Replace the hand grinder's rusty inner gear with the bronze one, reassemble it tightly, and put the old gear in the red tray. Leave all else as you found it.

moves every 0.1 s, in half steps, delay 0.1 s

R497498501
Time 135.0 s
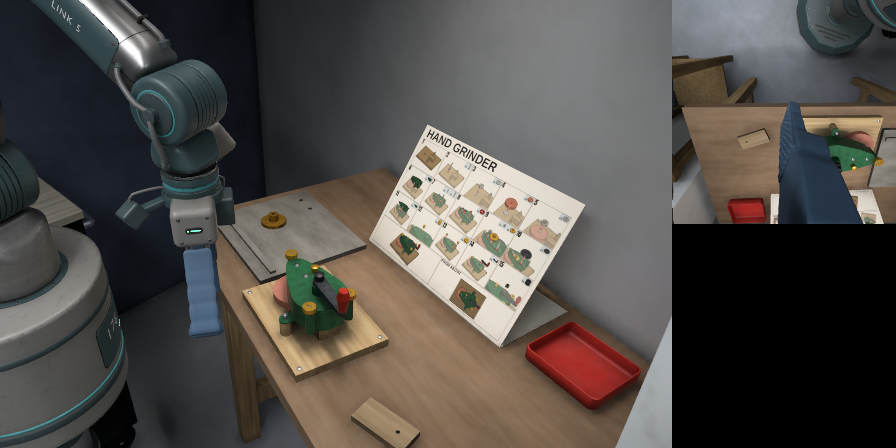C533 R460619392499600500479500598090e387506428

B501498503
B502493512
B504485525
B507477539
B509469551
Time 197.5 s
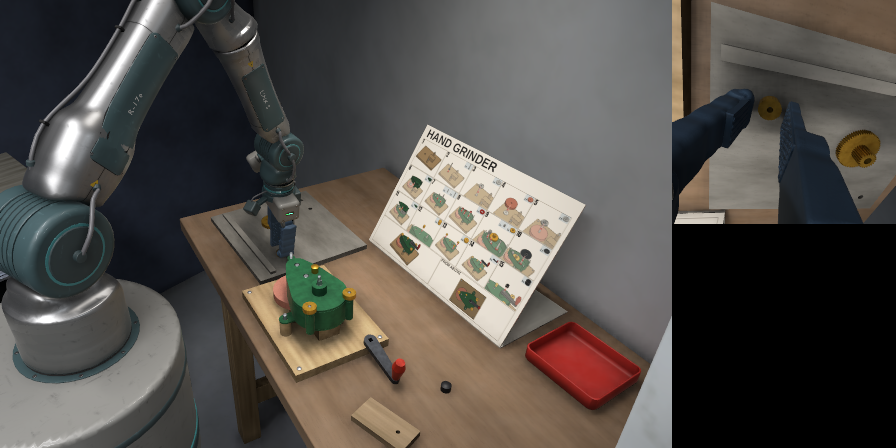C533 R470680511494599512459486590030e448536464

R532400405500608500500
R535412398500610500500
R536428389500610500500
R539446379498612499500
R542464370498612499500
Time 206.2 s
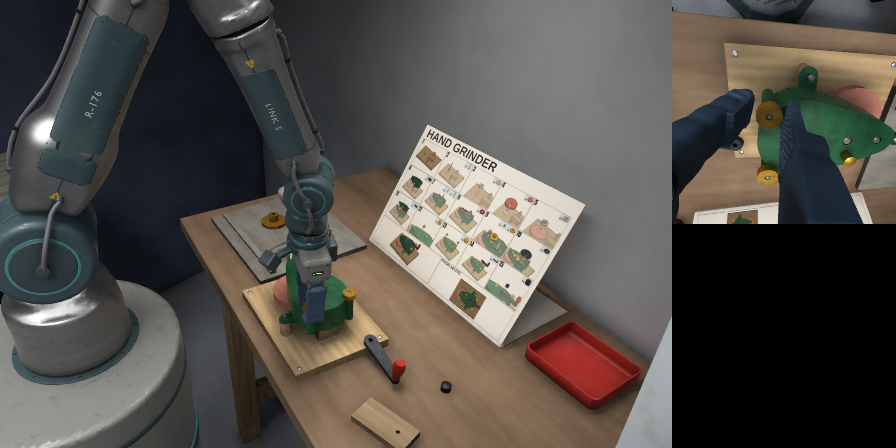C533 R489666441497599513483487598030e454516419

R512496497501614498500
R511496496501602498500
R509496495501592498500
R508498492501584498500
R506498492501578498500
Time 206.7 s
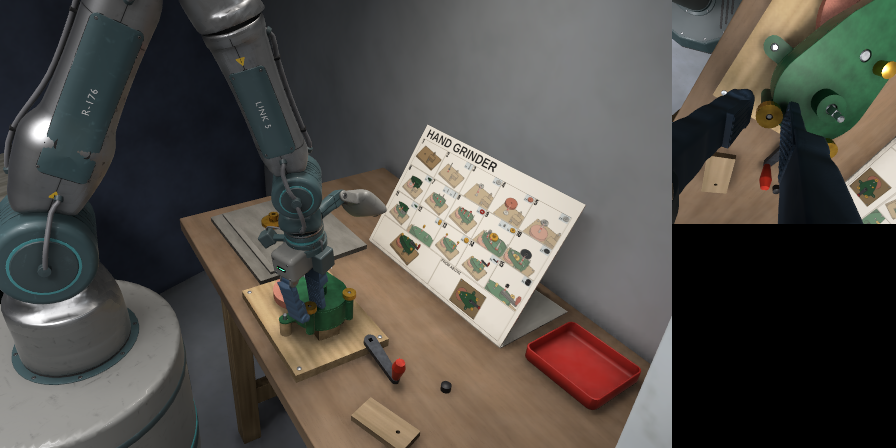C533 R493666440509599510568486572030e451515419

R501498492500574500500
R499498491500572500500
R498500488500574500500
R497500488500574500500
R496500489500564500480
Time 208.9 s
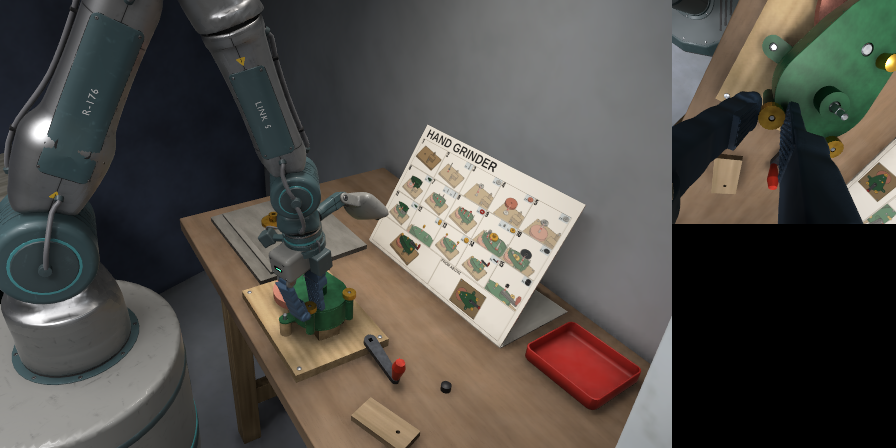C533 R492666440509599510562487577023e451515419

R486496503500390500500
R483498499500378500500
R482498497500372500500
R483498493500370500500
R484498491498372499500
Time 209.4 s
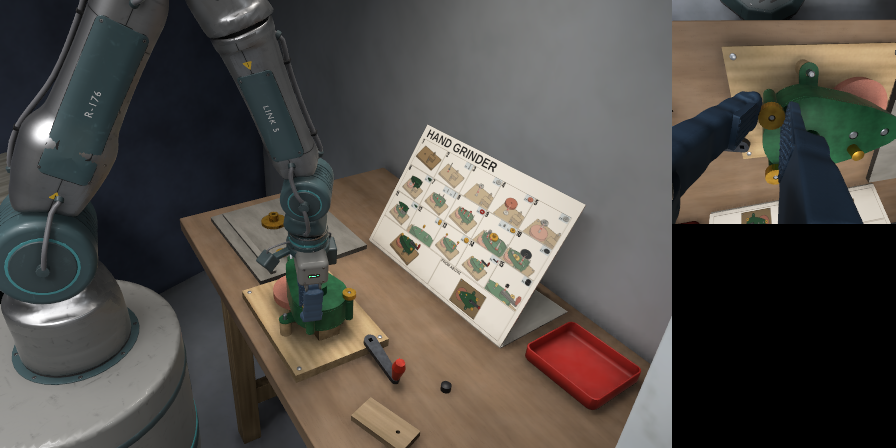C533 R489666441496599513470486594023e454516418

R488498488498372499500
R488498486498372499500
R493498486497372501500
R496498485497372501500
R498498484498372499500
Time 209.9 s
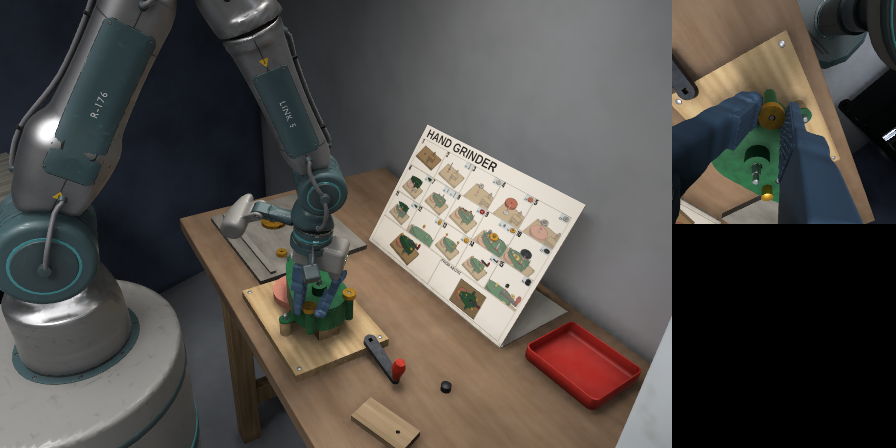C533 R487666438487599502402486514023e455517420

R502498486498372499500
R506498487498372499500
R507498488498372499500
R510498491498372499500
R511498494498372499500
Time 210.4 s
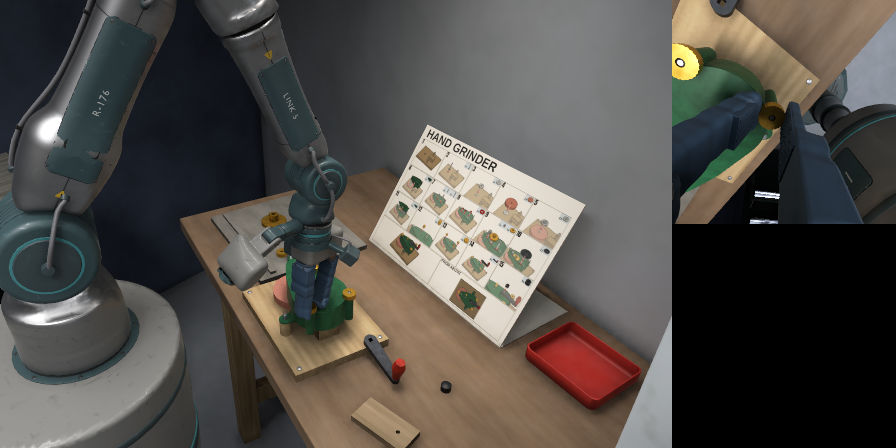C533 R488666435492599489445487417023e454517423

R512498498498372499500
R513496501498372499500
R510496502499386497510
R506498502499432497507
R502498501499476497500
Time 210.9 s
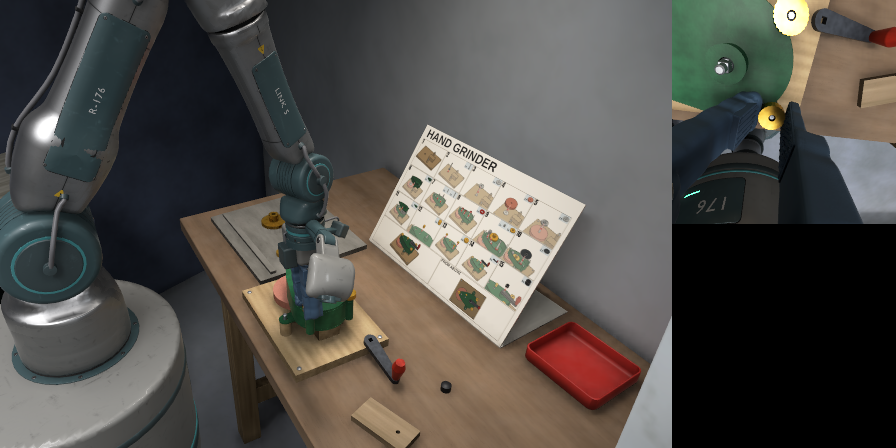C533 R492666435506599488548487413025e451516424

R499498502
hold
hold
R492496494500550500500
R487496490500600500500
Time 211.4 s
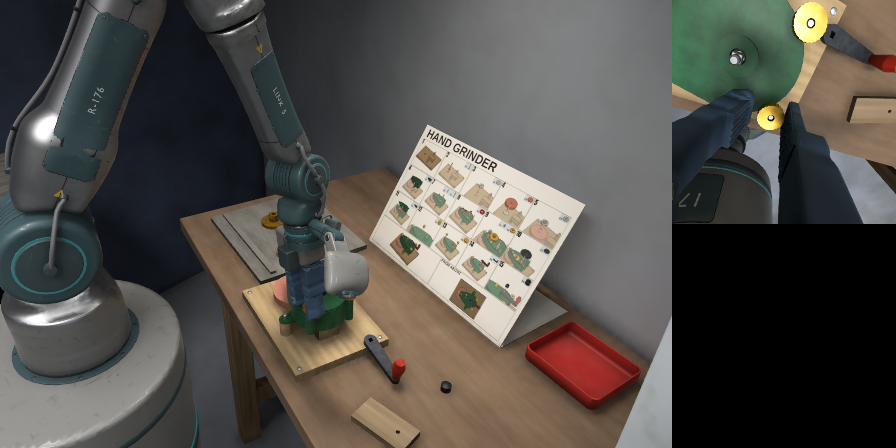C533 R492666435508599489557486419030e451516424

R482496492502628501500
R481498498502630501500
R480498502502630501500
R480500507501628503500
R483498510501628503500
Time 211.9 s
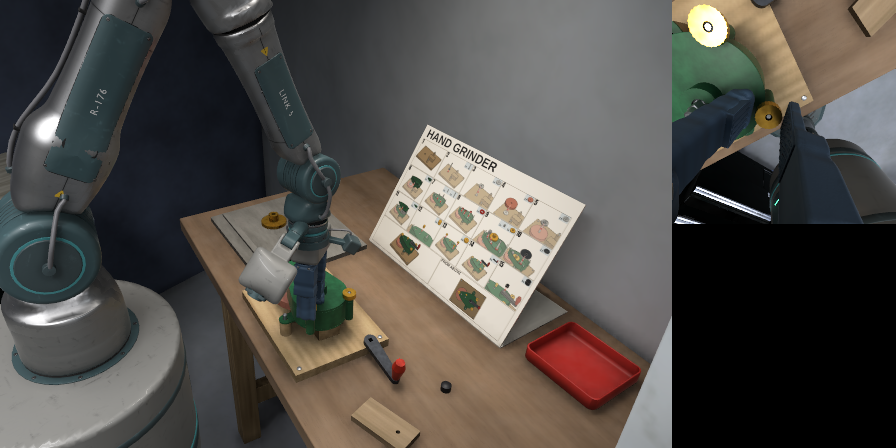C533 R489666434496599487463487408030e453517423

R487498514502628501500
R491498516502628501500
R493498517502628501500
R497498516502628501500
R500498515502626501500
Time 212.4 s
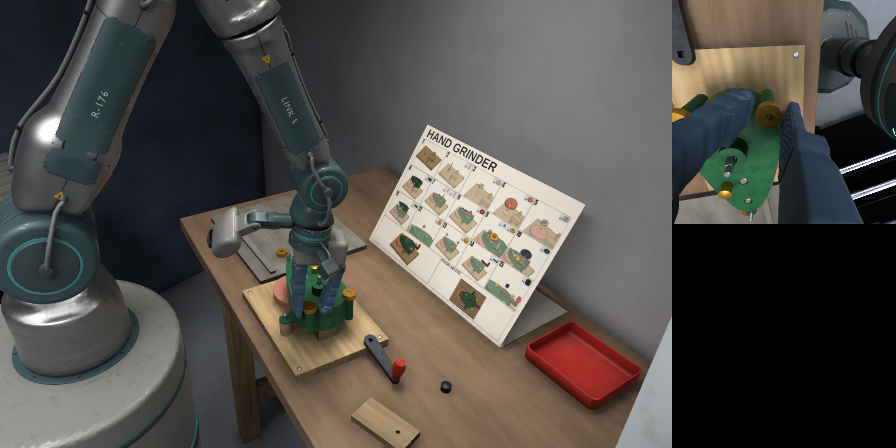C533 R486666437487599499401487494030e455517421

R504496515503626499500
R507496514503628499500
R511496511503628499500
R514498508503628499500
R515498504503628499500
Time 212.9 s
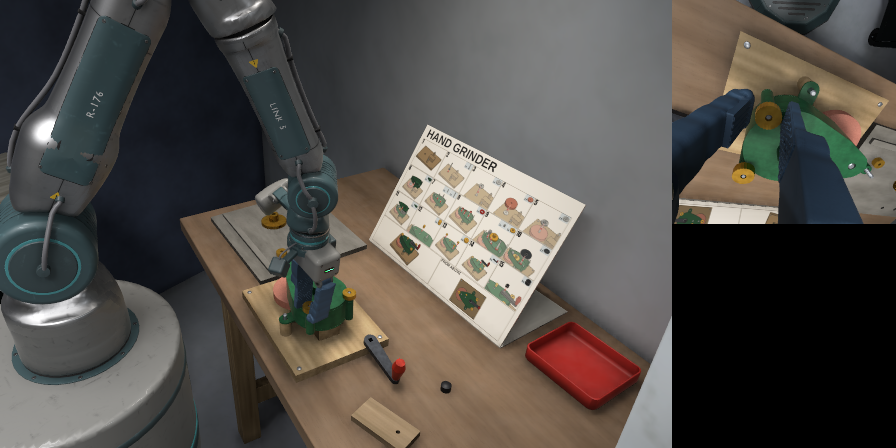C533 R488666441493599512452487586030e454516419

R515498500503626499500
R512496497501614498500
R511496496501602498500
R507496494500592500500
R506498492500584500500
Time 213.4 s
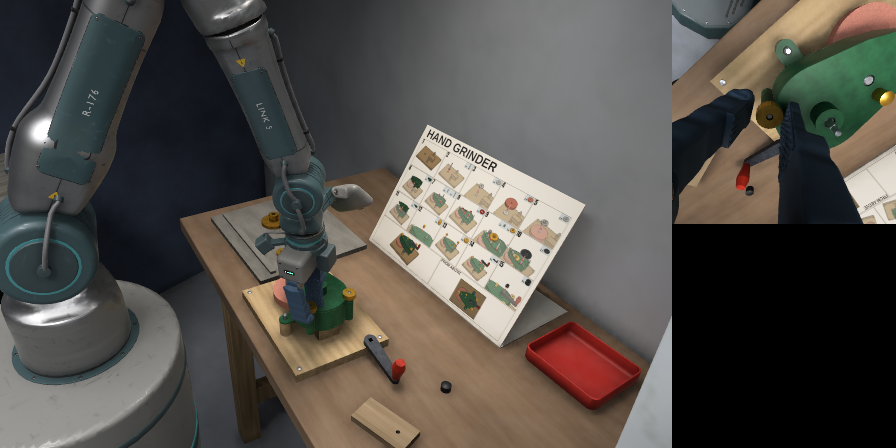C533 R492666441507599512550486586030e452515419

R506498492501578498500
R503498493501574498500
R501498492500572500500
R498498488500572500500
R497500488500574500500
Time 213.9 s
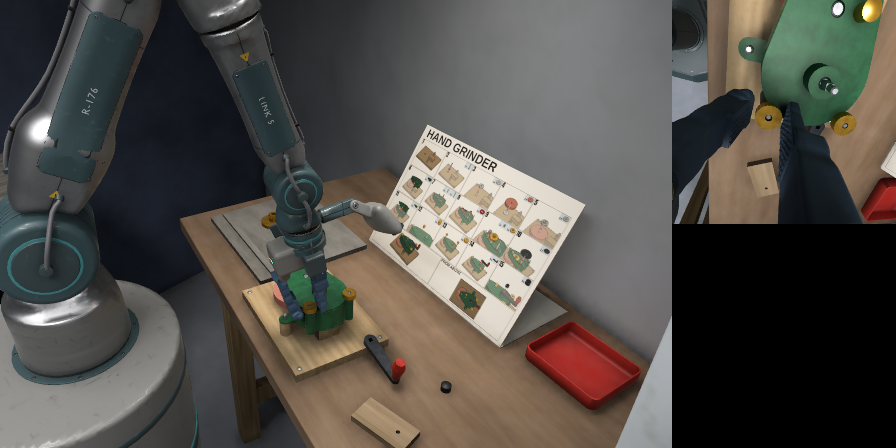C533 R494666439513599505593486535030e451515420

R496498489498564499480
R496498494498538499500
hold
R496498498500502500500
hold
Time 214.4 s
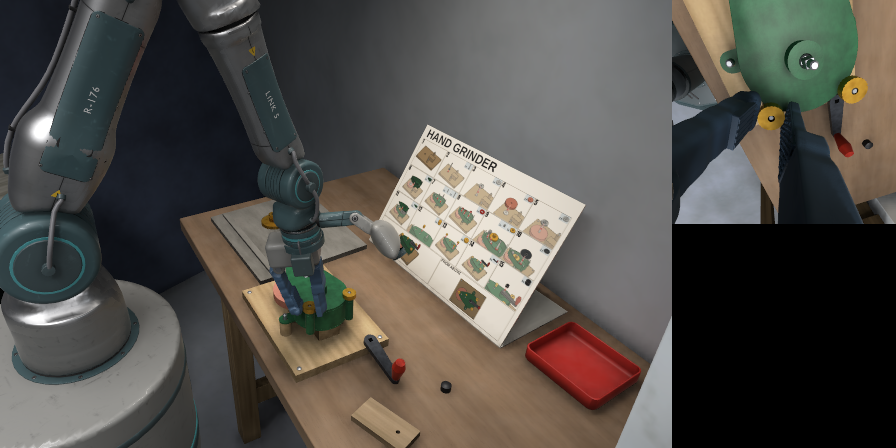C533 R493666437514599499599486494024e450515422

hold
hold
hold
R497498501500472500500
R498498506500442500500
R497498507500426500500
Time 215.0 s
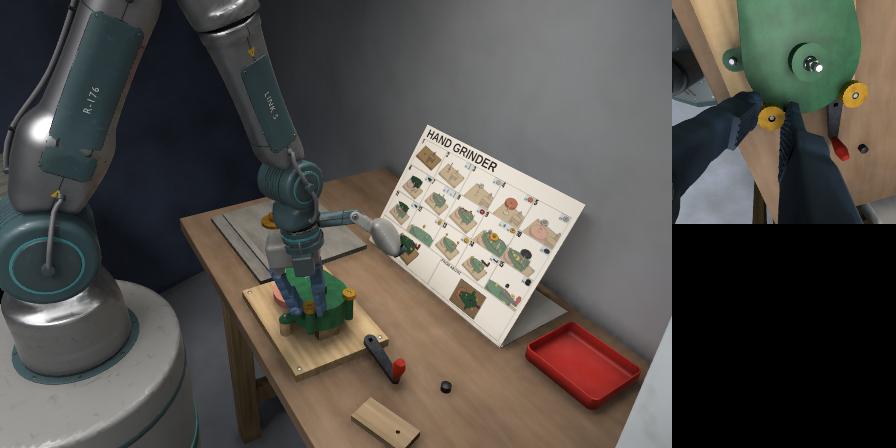C533 R493666438514599501599486505023e450515421

R495498507498426499500
R495498507498426499500
R493498506500426500500
R493498506500426500500
R491498505500418500500
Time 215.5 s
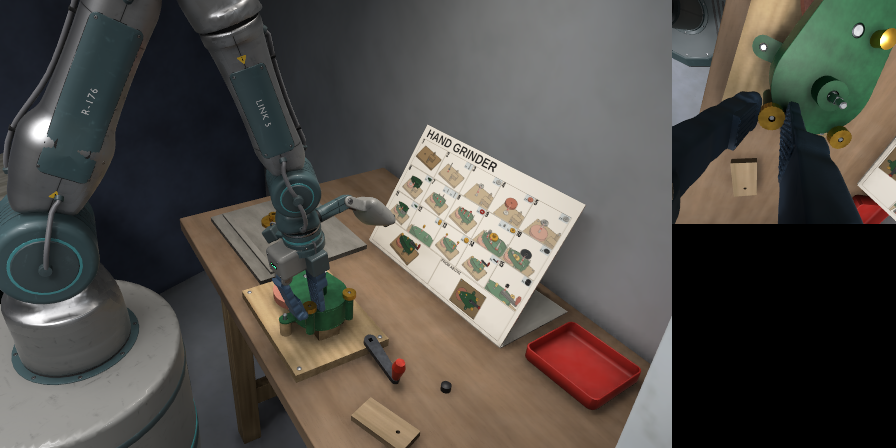C533 R492666440510599509576486564023e451515420

R489498504500410500500
R488498503500400500500
R486498503500388500500
R485498500500376500500
R484498497500372500500
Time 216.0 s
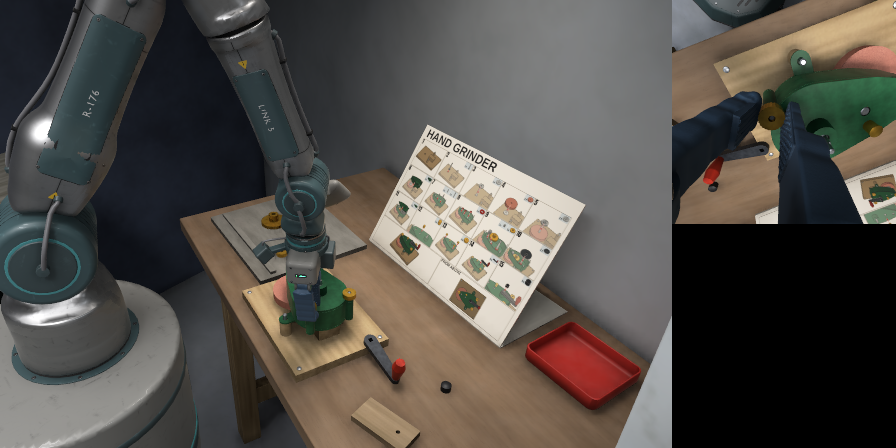C533 R490666441500599514501486599023e453515418

R483498493498370499500
R486498492498370499500
R488498488498372499500
R490498487500372500500
R493498486498372499500
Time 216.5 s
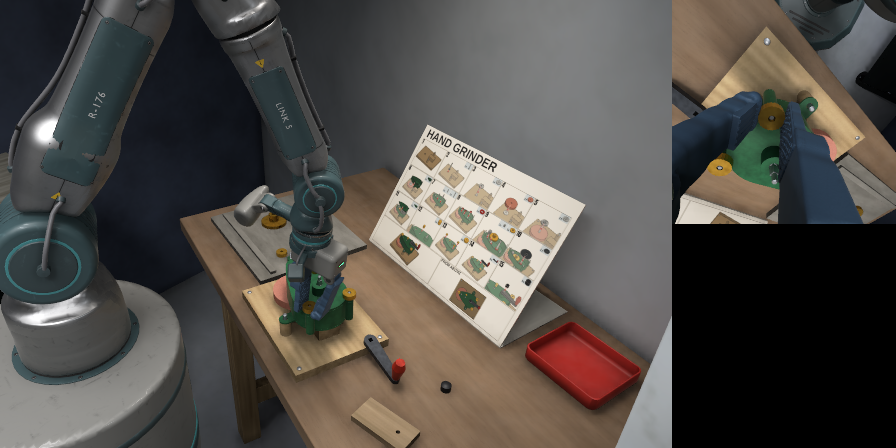C533 R487666439488599506411486544023e455517419

R496498485498370499500
R500498485498372499500
R502498486498372499500
R506498487498372499500
R508498491498370499500
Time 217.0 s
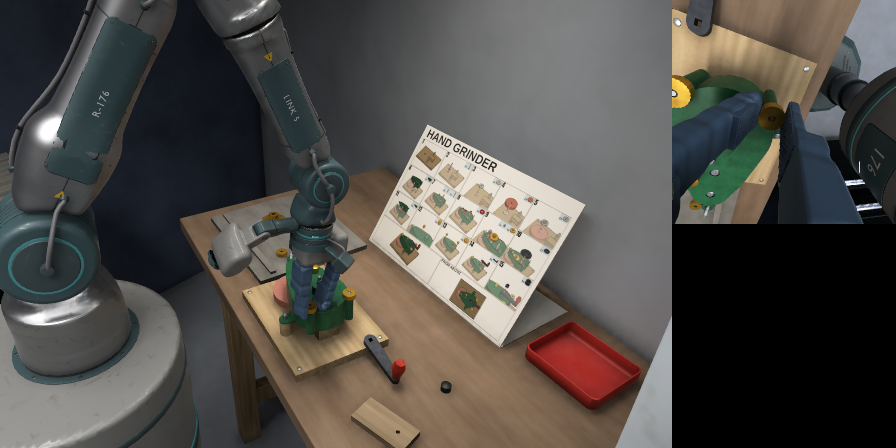C533 R487666436489599492422487439023e455517422

R509498493498370499500
R511498496498372499500
R512498498498372499500
R513498501499372497500
R509498504499390497510
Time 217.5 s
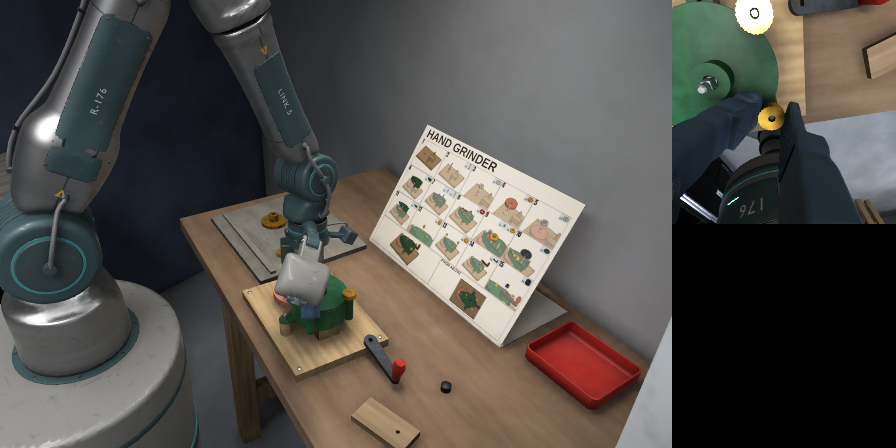C533 R491666434502599487522487403023e452516424

R504498502499436497507
hold
hold
hold
hold
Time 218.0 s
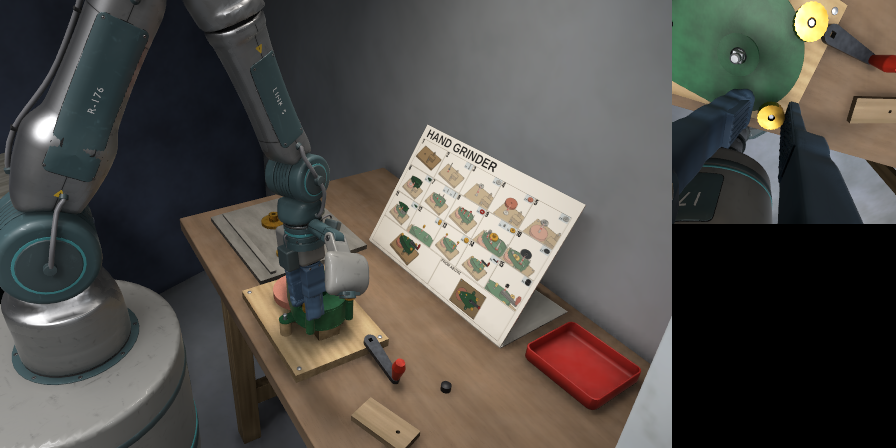C533 R492666435508599489558486420030e451516423

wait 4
R497496501
hold
hold
hold
R491498496500550500500
R486498492500600500500
R482498492500628500500
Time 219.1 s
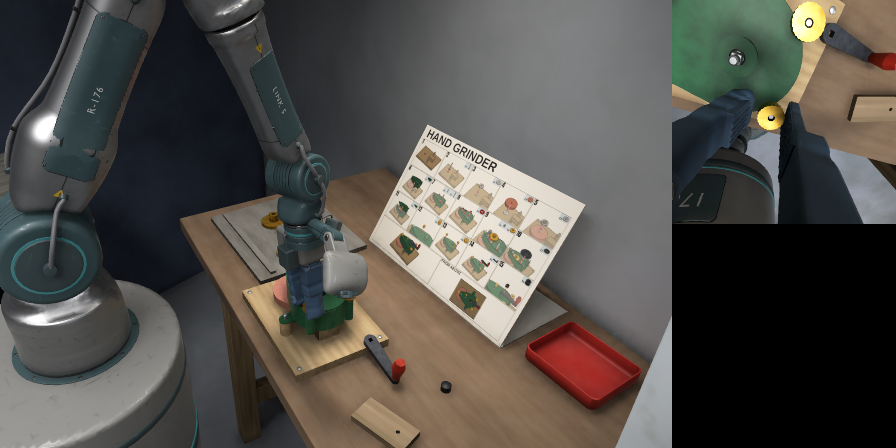C533 R492666435507599488549486414030e451516424

R480498496500628500500
R480498502502628501500
R480498507501628503500
R483498510501628503500
R486498513502628501500
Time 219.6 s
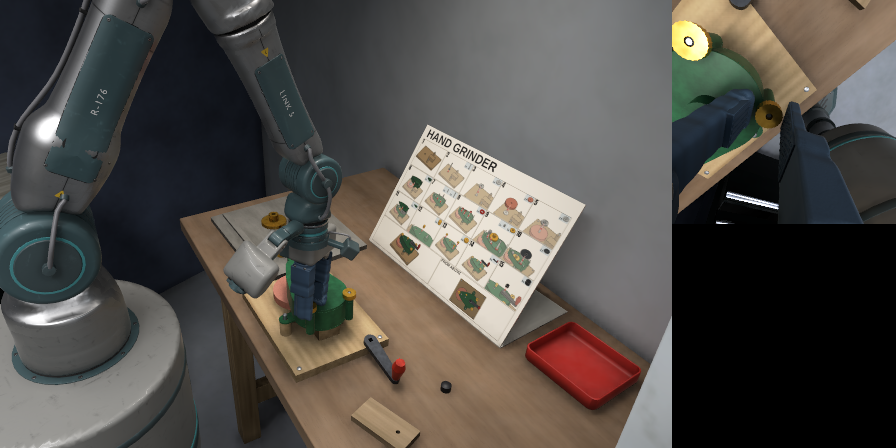C533 R488666434493599488444486419030e453517423

R489498515502628501500
R493498517502628501500
R497498516502628501500
R501498518503628499500
R504496517503628499500
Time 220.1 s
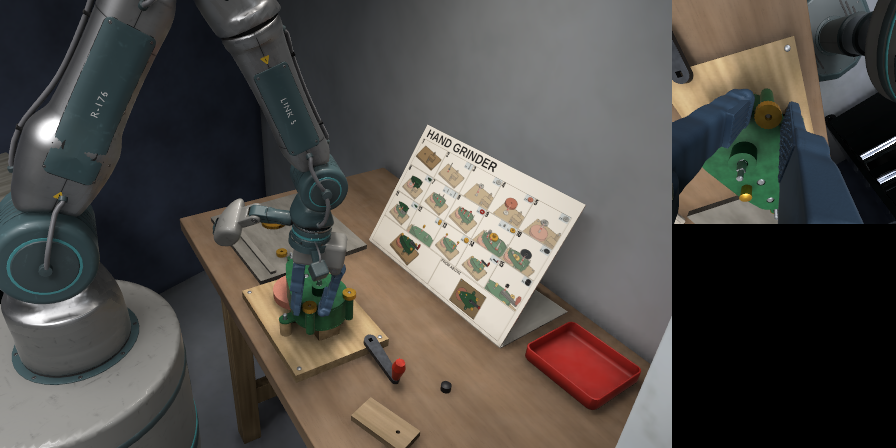C533 R486666438486599501402486516030e455517421

R507496514503628499500
R511498509503628499500
R514498508503626499500
R515496504503626499500
R515496500503626499500
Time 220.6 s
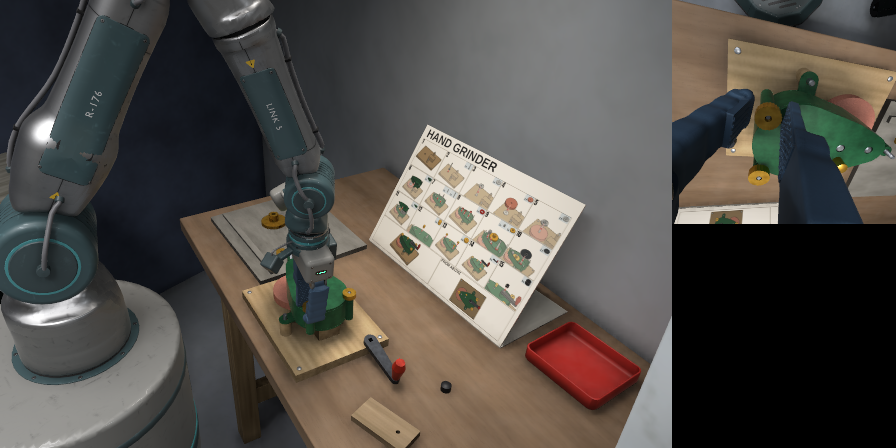C533 R489666442496599513472487595030e453516419

R512496497501616498500
R511498496501602498500
R509498495501592498500
R508498492501584498500
R506496492500578500500
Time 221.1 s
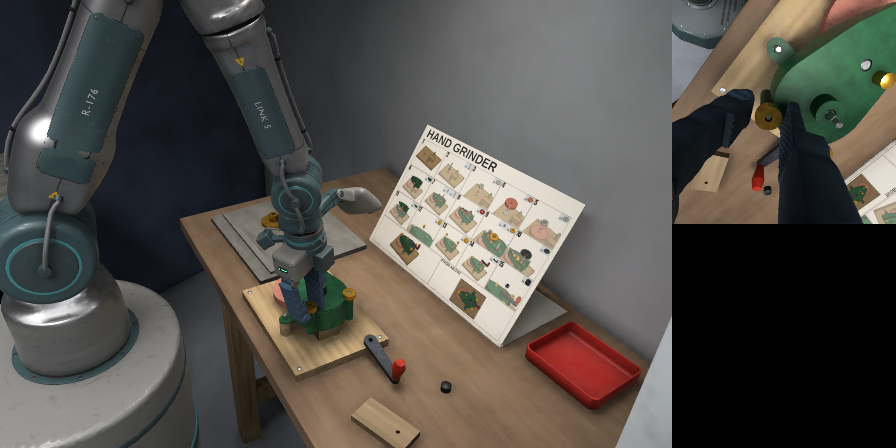C533 R492666441509599511563486577030e451515419

R502498490500574500500
R502498490500572500500
R498498490500572500500
R496498489500574500500
R496498489498564499480
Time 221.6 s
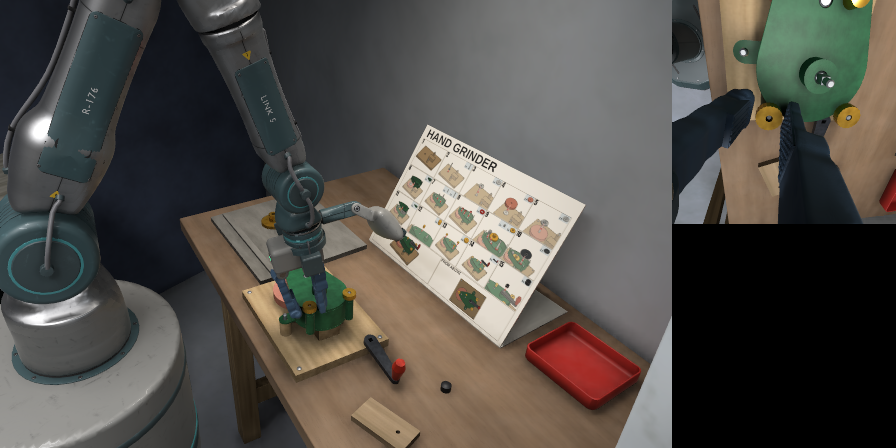C533 R494666439513599504596486523030e450514421

R497498492498538499500
R495498496
hold
hold
hold
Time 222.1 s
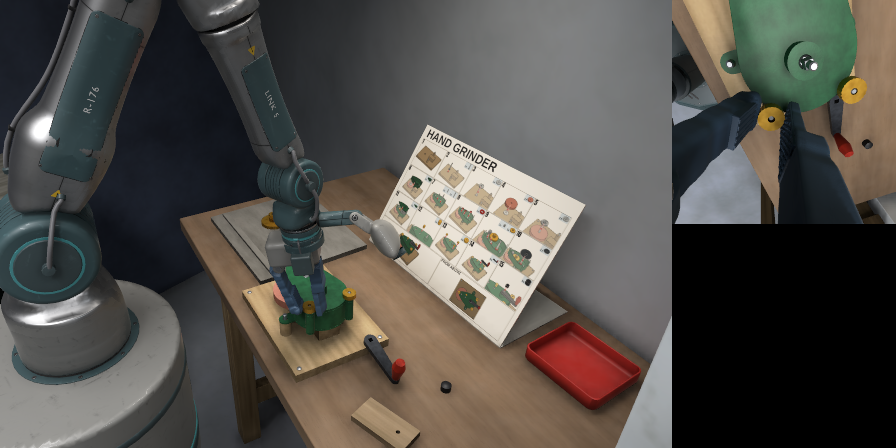C533 R493666438514599499599486494023e450515422

hold
hold
R497498503500472500500
R496498505500444500500
R495498507500428500500
R495498507500426500500
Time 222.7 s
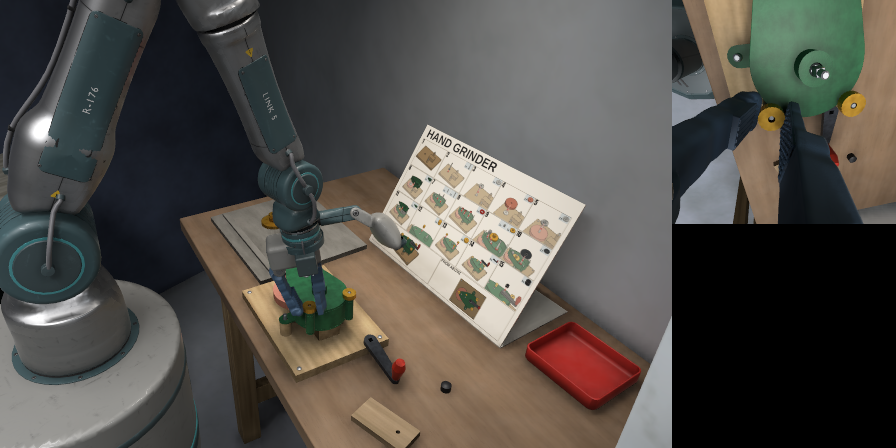C533 R493666438514599503597486518023e450514421

R493498506498426499500
R493498506498426499500
R493498506500424500500
R491498505500418500500
R489498506500410500500
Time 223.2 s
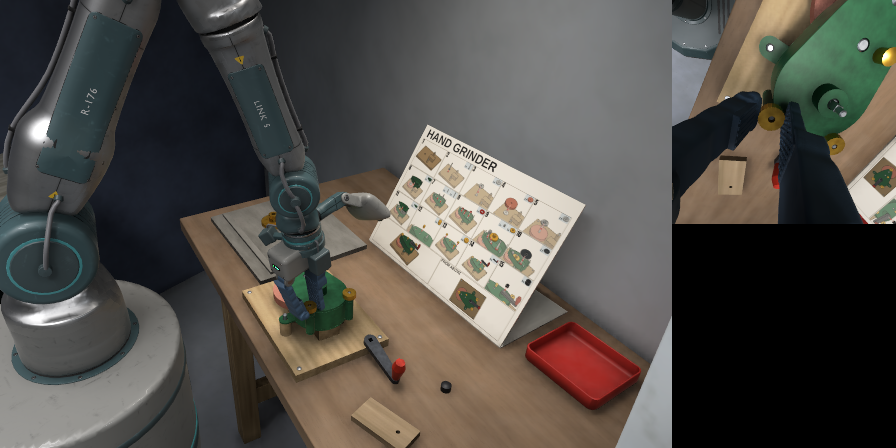C533 R492666440509599510567486573023e451514419

R488498503500400500500
R486498503500388500500
R485498500498376499500
R484498497498372499500
R485498496500370500500
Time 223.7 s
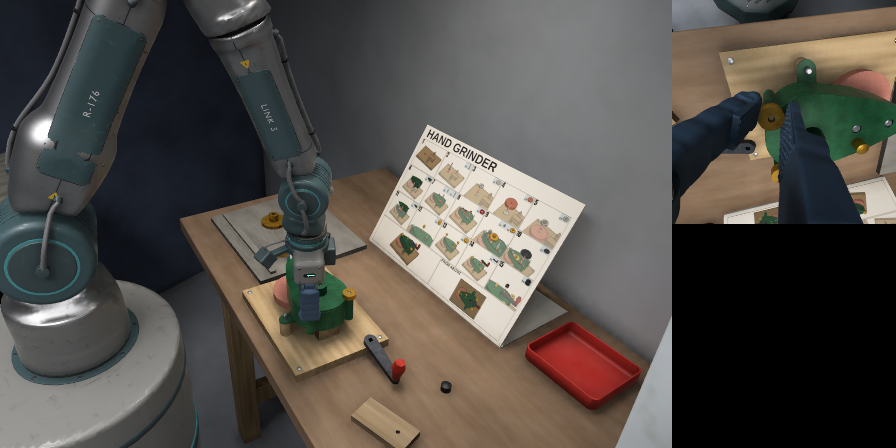C533 R489666441497599513479486597023e453515418

R486498492500370500500
R487498490500370500500
R489498489498370499500
R492498488498370499500
R497498488498370499500
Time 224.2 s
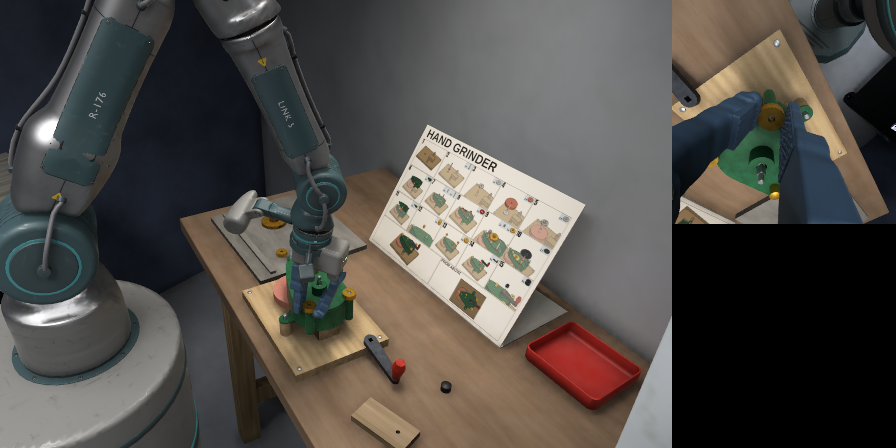C533 R487666438487599503404486523023e455517420

R499498487498370499500
R503498488498370499500
R505498489498370499500
R508498491498370499500
R509498493498370499500
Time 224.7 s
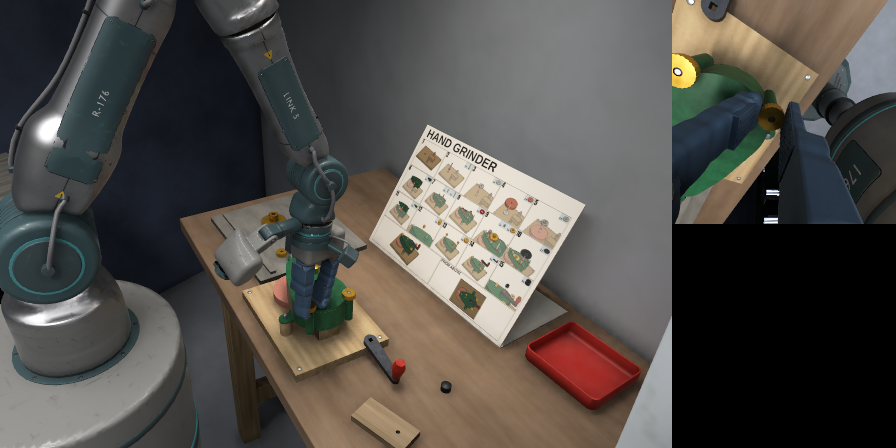C533 R488666435491599489438486423023e454517423

R511498496498370499500
R511498500499370497500
R512498503499370497500
R509498504499390497510
R504498502498436499507
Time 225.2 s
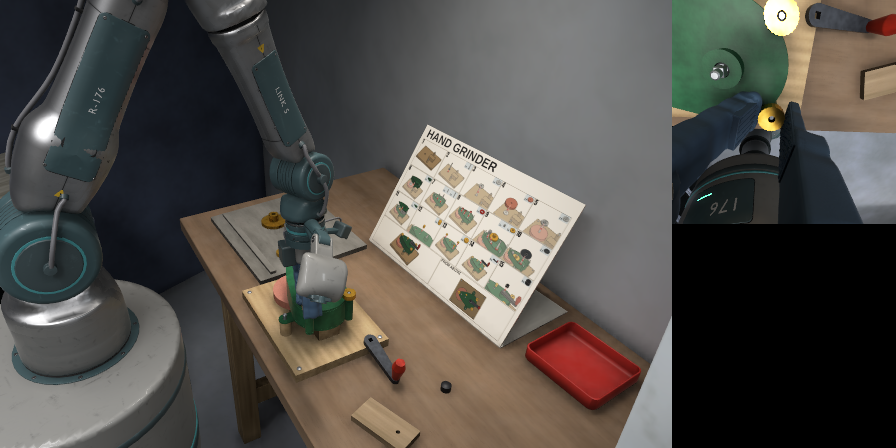C533 R491666435506599488542487410023e451516424

hold
hold
R497496501501500498500
hold
hold
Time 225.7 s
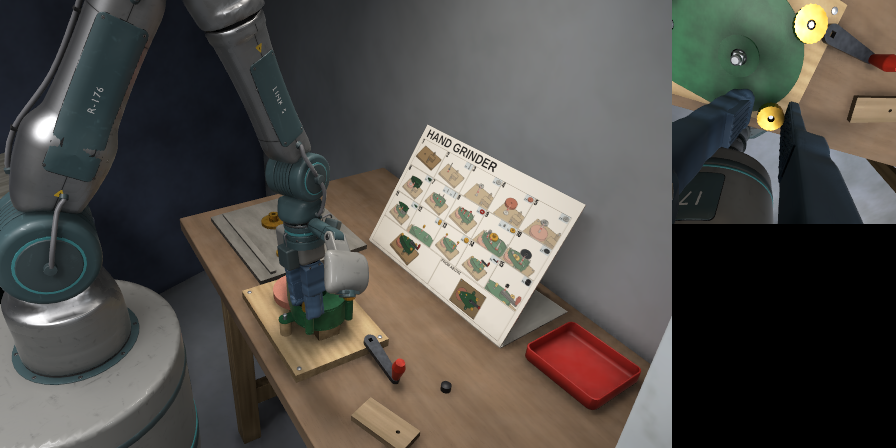C533 R492666435508599489557486419030e451515424

hold
R493498495500548500500
R487498490500598500500
R482498492500626500500
R482498497500626500500
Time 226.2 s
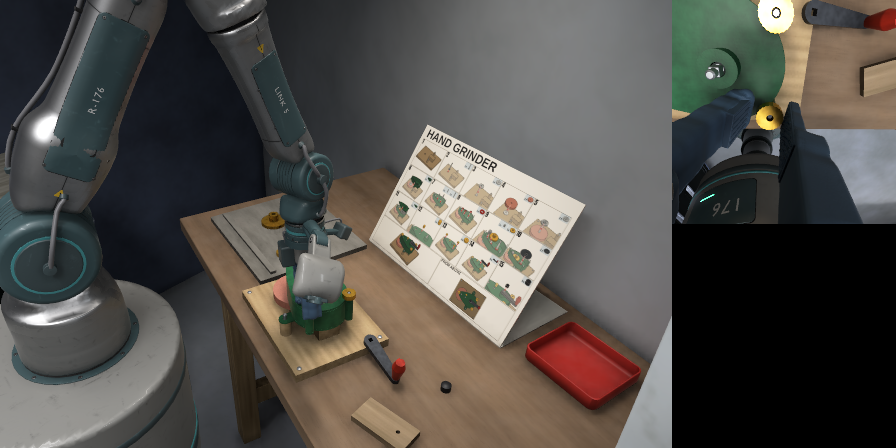C533 R490666434503599486519486403030e451516424

R481498503502626501500
R481498505502626501500
R483498510502626501500
R486498513501626503500
R489498515502626501500
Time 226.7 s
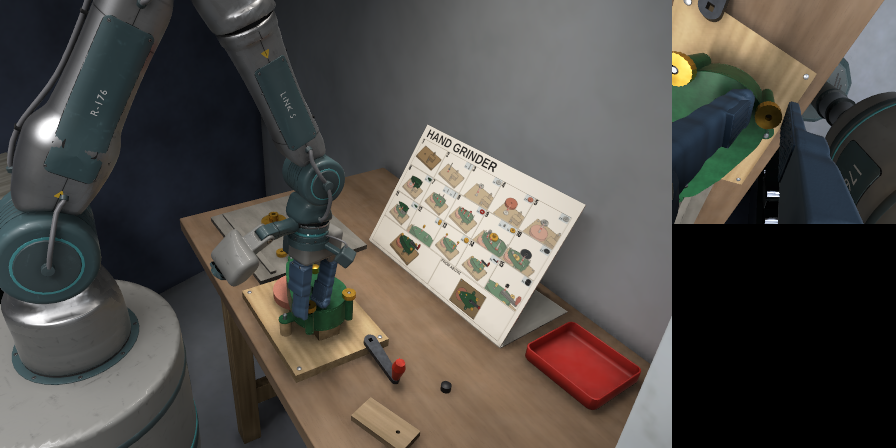C533 R487666435490599491421487440030e454517423

R493498517502624501500
R496498515502624501500
R499498517502624501500
R504498517503626499500
R507496514503626499500
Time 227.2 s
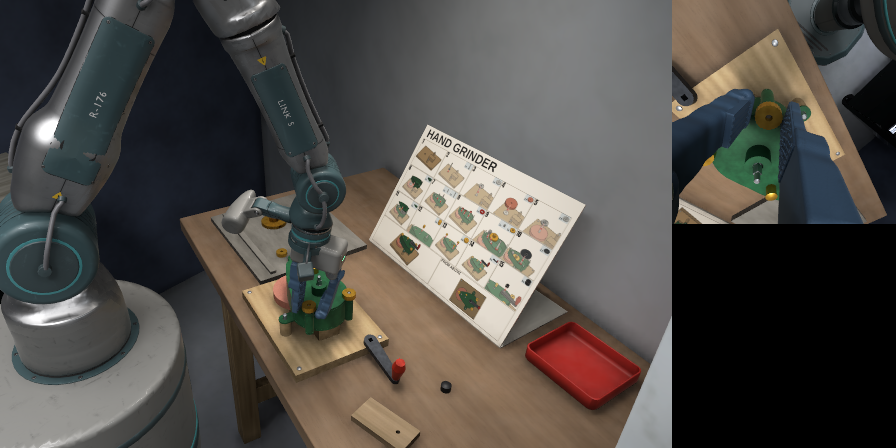C533 R486666439487599505410487542030e455517420

R511496511503626499500
R512498507503624499500
R515498506503624499500
R514498502503624499500
R513496499501616498500
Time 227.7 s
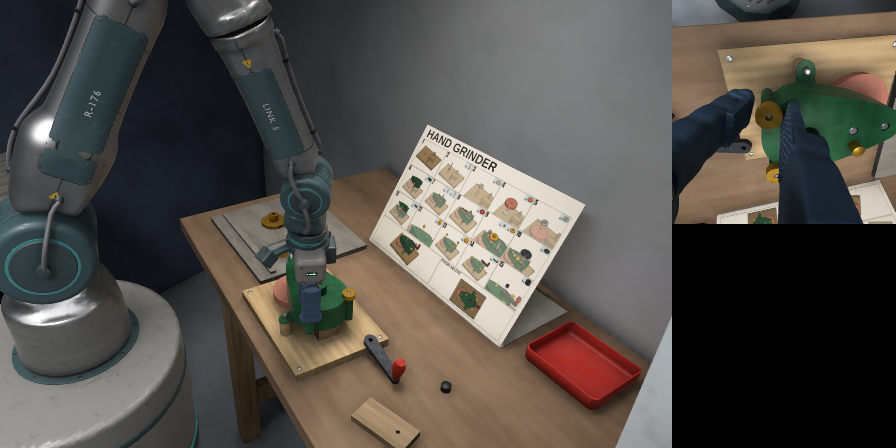C533 R490666442499599514497486599030e453515419

R512496497501606498500
R509496495501596498500
R506498492501586498500
R506498492500578500500
R504498491500576500500
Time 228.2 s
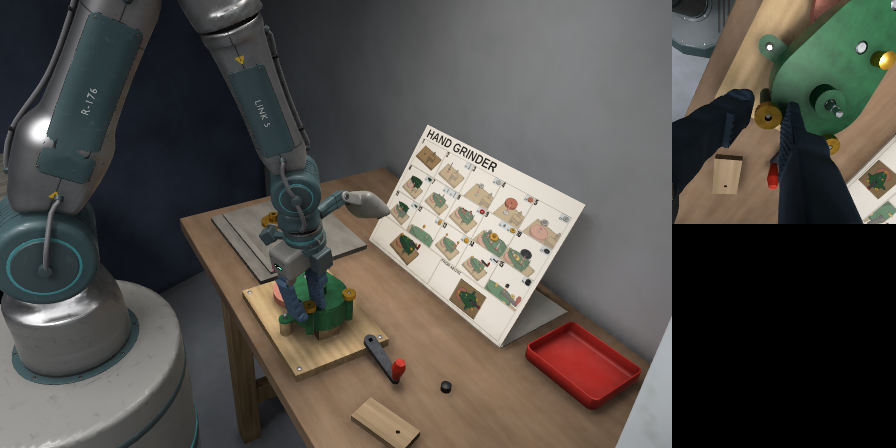C533 R493666440510599509574486566030e451514419

R504498491500574500500
R500498489501574498500
R500498489500576500500
R498498488500580500500
R496496489498586499500
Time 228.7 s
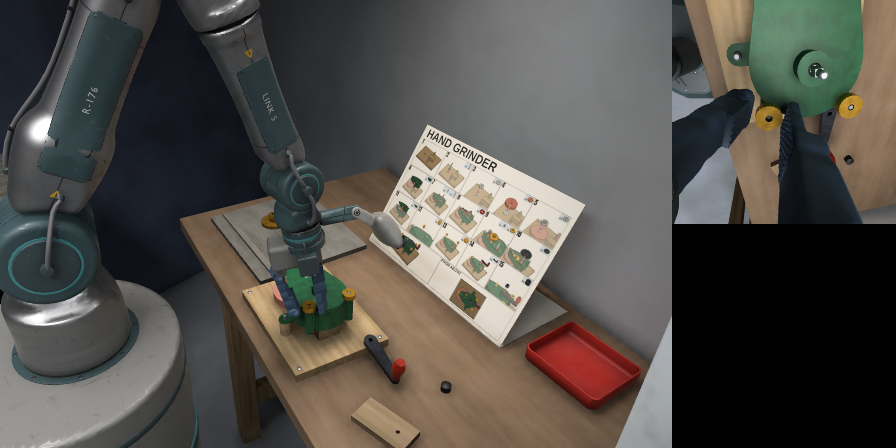C533 R494666438514599502599486508030e450514421

R492496488498584499480
R494496493500556500500
R495498496500524500500
hold
hold
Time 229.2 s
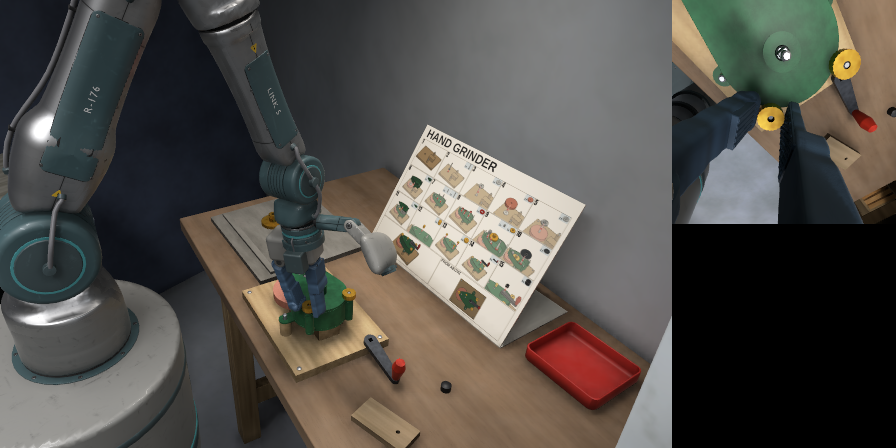C533 R493666437513599495591486462024e450515422

hold
hold
hold
R498498504500464500500
R499498506500430500500
R499498508500412500500
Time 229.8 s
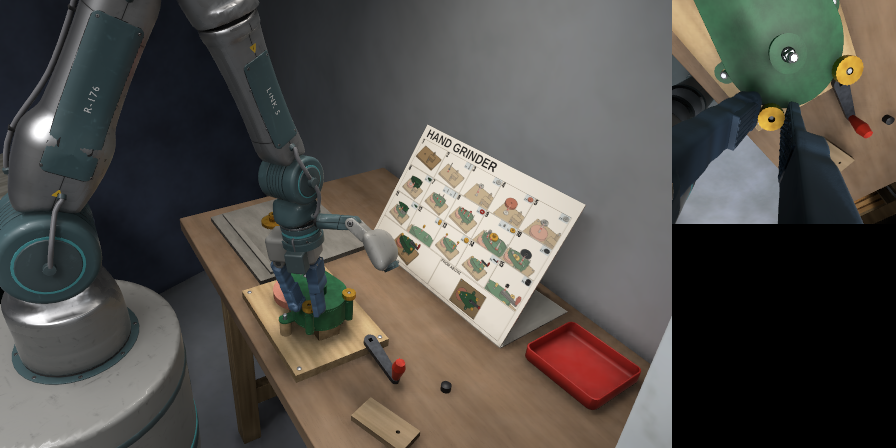C533 R493666437514599497596486476023e450515422

R499498508500418500500
R497498507498422499500
R497498507498426499500
R495498507500426500500
R495498507500426500500
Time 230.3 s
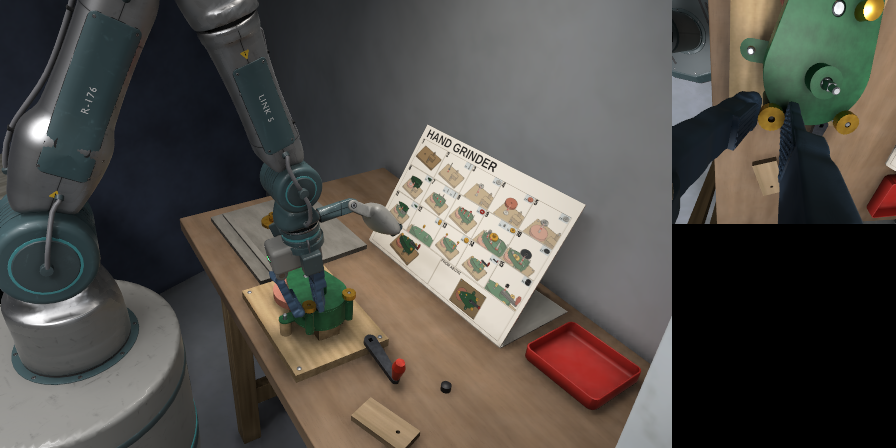C533 R493665439512599505589487543023e450514420

R493498506501426498500
R493498506501420498500
R491498505500412500500
R489498504500402500500
R488498503500390500500
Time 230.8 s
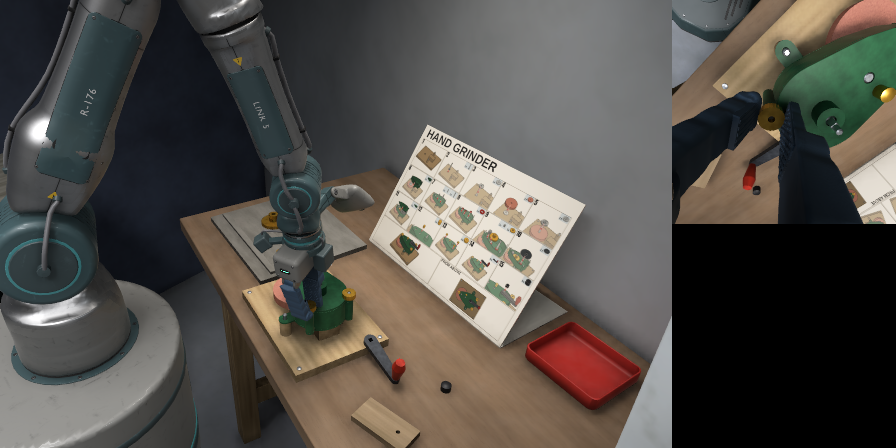C533 R491665441506599512540486591023e451514419

R487498501500380500500
R486498498500376500500
R486498496500374500500
R488498493498374499500
R489498491498372499500
